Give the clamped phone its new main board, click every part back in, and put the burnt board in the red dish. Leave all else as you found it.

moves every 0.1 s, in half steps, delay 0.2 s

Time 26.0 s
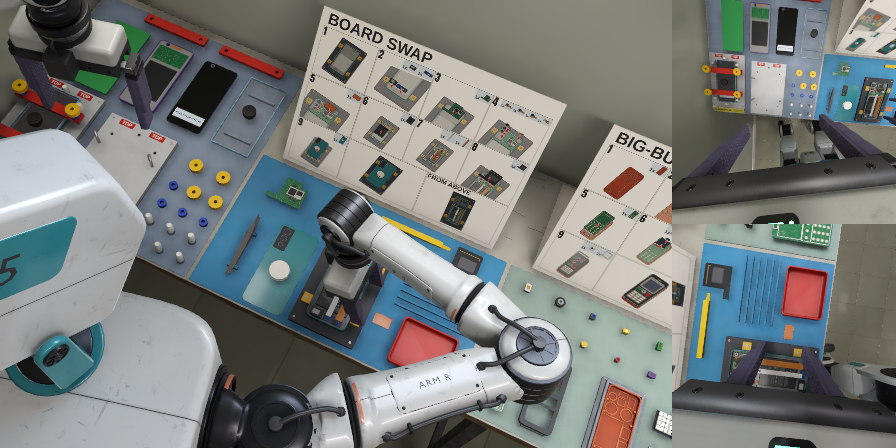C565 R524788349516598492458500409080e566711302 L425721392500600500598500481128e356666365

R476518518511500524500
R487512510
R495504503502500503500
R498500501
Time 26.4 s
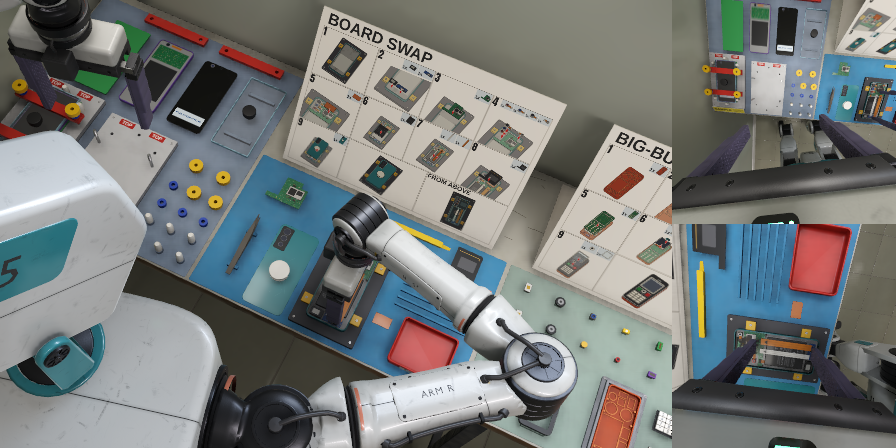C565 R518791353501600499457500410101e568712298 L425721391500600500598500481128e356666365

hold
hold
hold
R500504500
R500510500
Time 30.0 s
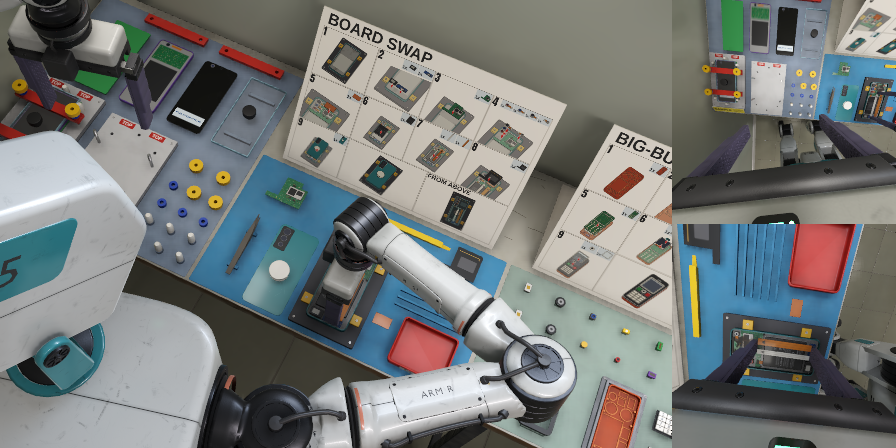C565 R518793353500600499458499409096e568713298 L425721391500600500598500481128e356666365

R475478509
R454474519
R431478532
R412486540
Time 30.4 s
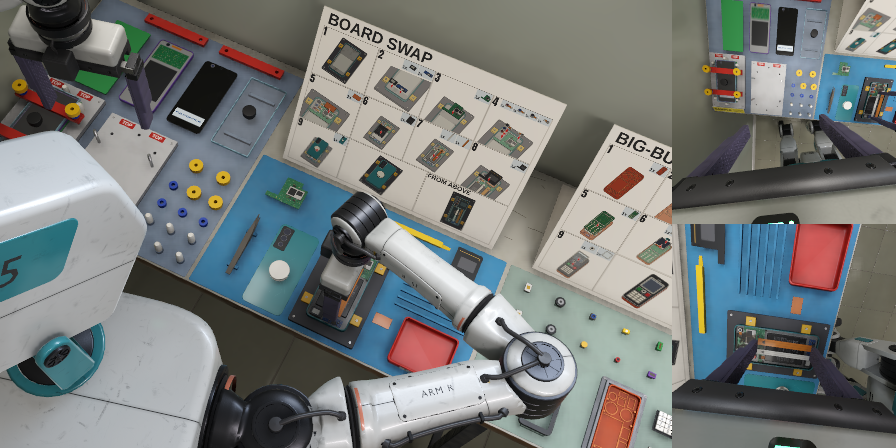C565 R514788354500600500458500409096e566711304 L425721391500600500598500481128e356666365

R405492542e451488601
R403494543
R405498542
R405502542
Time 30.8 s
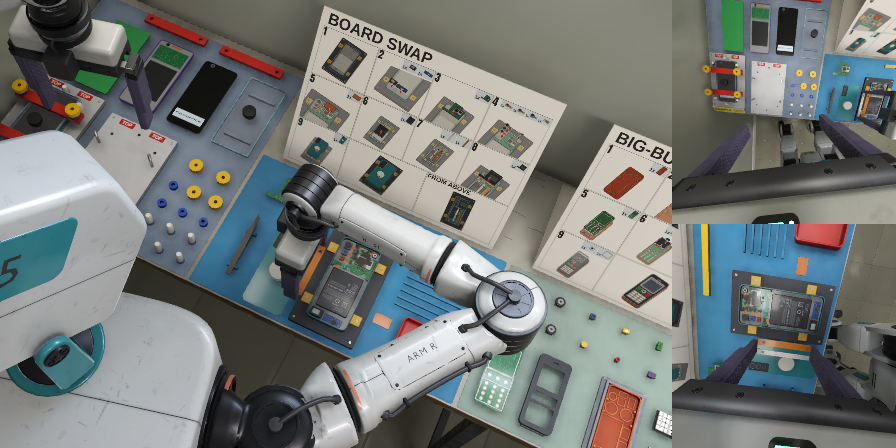C565 R495785363501600499458500409096e555709326 L425721392500600500598500481128e356665365

R405504542
R408508541
R425514533e440506548
R447518523e451506532
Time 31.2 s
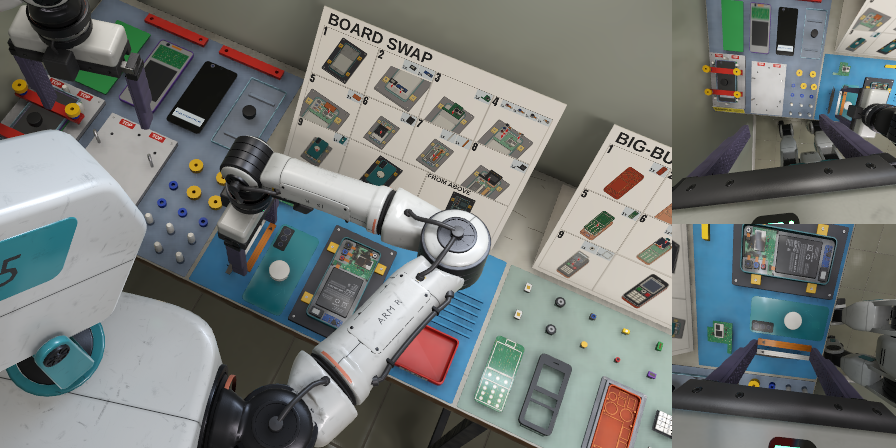C565 R474786373501600499458499409096e539711344 L425721391500600500598500481128e356665365

R473526513e477510516
R493530504
R501528502
R500526500
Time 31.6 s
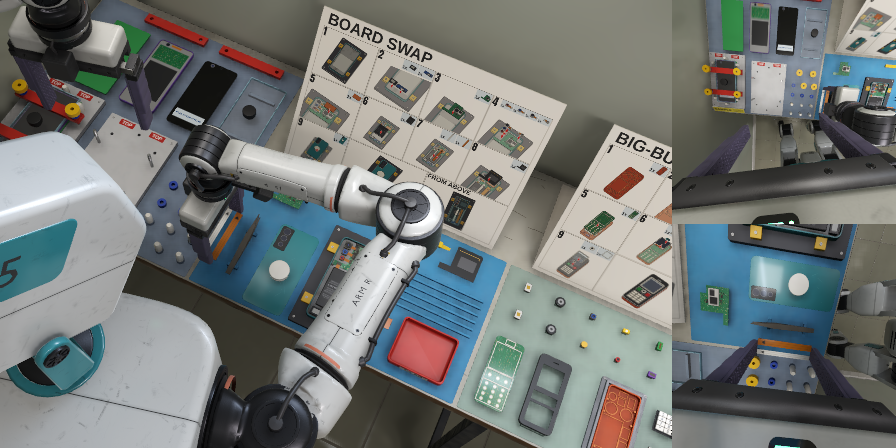C565 R464791377501600499458500409096e532713348 L425721391500600500598500481128e356666365

R500518500
R500510500
R500506500
R500504500500500500510
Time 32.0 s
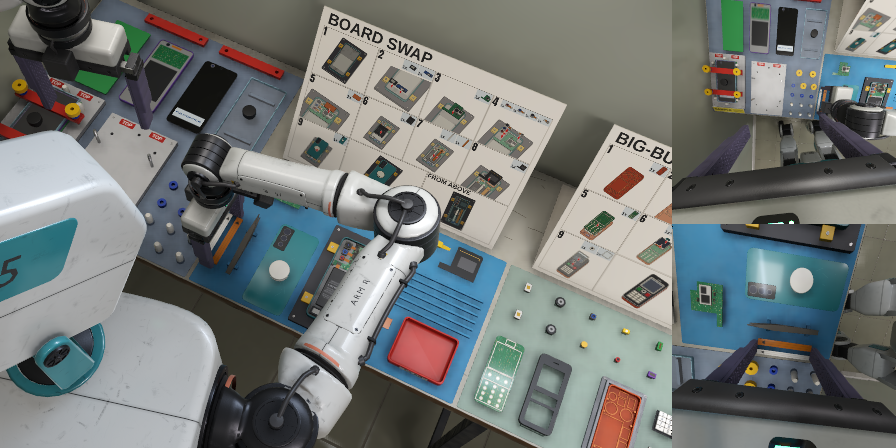C565 R464796377500600500458500409096e532715348 L425721391500600500598500481128e356666365

R500502500500500500505
hold
hold
hold
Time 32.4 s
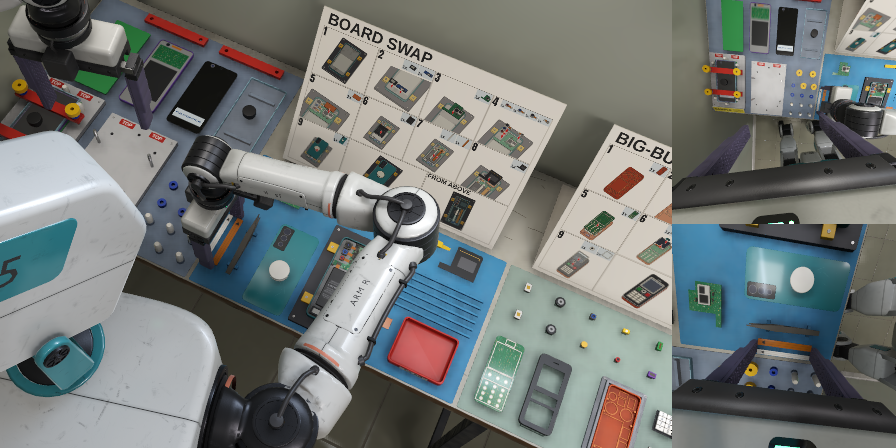C565 R464796377500600500458500409096e532715348 L425721391500600500598500481128e356666365

hold
hold
hold
R500466500
R503438498500500500478
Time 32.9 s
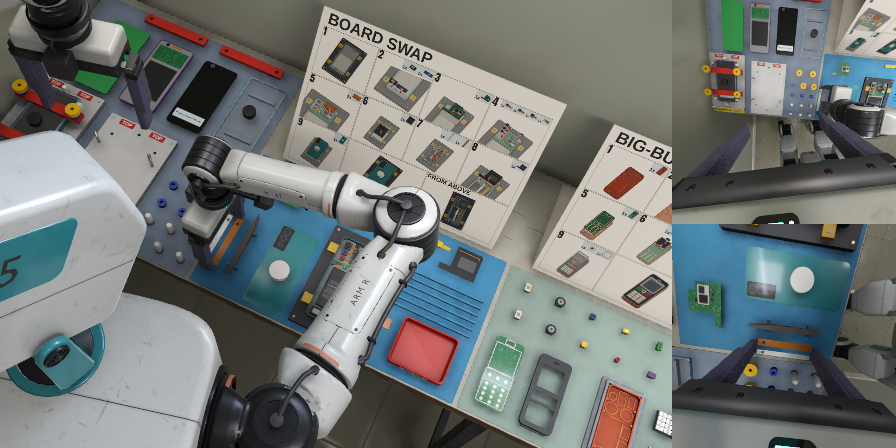C565 R464796377500600500458500409101e532715348 L425721391500600500598500481128e356666365

R524446489
R549470477500500500500
R573484466
R588492460
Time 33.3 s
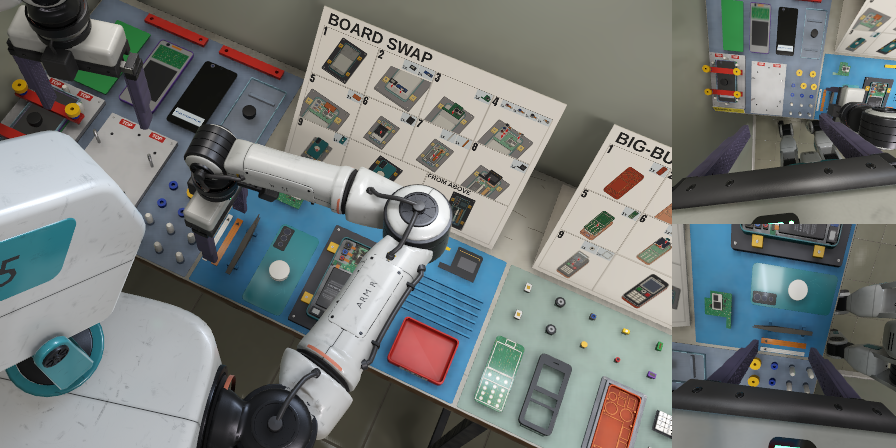C565 R469786375500600500458500409079e538710344 L425721391500600500598500481128e356666365

R595496458
R597498457
R596502455e563494412
R594506456
